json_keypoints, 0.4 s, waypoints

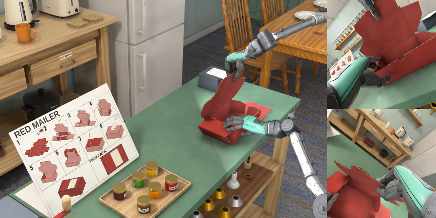R 622 -19 1040, 8 0 -100, 100 -5 8, 0, tips 15 37 124, 21 50 126, 4 51 125, -12 49 120, -27 50 109. L 519 85 867, 54 -2 -84, -84 0 -54, 61, tips 33 -42 123, 22 -122 117, 0 -114 122, -13 -108 121, -28 -93 108. Base. Camera 7 1441 1805, 47 -73 -50, -84 -55 1
{"right": {"points": [611.8, -18.6, 1159.1, 611.8, -18.4, 1038.7, 631.7, -19.5, 1040.4], "thumb": [14.8, 37.3, 123.9], "index": [20.6, 50.4, 125.6], "middle": [4.4, 50.6, 125.2], "ring": [-12.4, 49.0, 119.7], "little": [-27.3, 49.7, 108.5]}, "left": {"points": [454.4, 87.5, 968.2, 485.4, 84.5, 845.6, 553.2, 84.6, 889.2], "thumb": [33.2, -42.2, 122.8], "index": [22.4, -121.6, 116.5], "middle": [-0.2, -113.9, 122.3], "ring": [-13.4, -107.9, 121.3], "little": [-27.7, -93.3, 107.7]}, "base": [0.0, 0.0, 0.000]}

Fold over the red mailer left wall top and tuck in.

{"right": {"points": [613.4, -19.2, 1157.1, 612.8, -19.2, 1036.6, 633.3, -20.4, 1038.3], "thumb": [16.0, 56.6, 116.3], "index": [19.7, 38.5, 120.3], "middle": [4.5, 48.1, 124.2], "ring": [-12.0, 46.8, 118.6], "little": [-26.6, 48.4, 108.0]}, "left": {"points": [472.8, 99.7, 978.9, 480.0, 91.9, 850.4, 565.3, 86.0, 890.1], "thumb": [21.2, -17.9, 124.8], "index": [21.4, -110.6, 122.5], "middle": [3.5, -107.1, 125.1], "ring": [-13.3, -106.6, 121.1], "little": [-27.5, -99.3, 104.7]}, "base": [-0.3, 0.0, 0.000]}
